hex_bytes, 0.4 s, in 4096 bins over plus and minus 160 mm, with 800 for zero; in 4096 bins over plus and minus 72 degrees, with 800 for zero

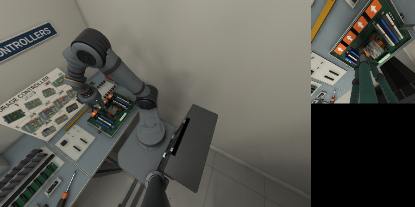R -369 652 334, 0 100 0, 55 0 84, 30. Base. Camera 749, 0 86 51, 100 0 0

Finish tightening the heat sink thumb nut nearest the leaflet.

8107F88558007FE7A2C42800800800
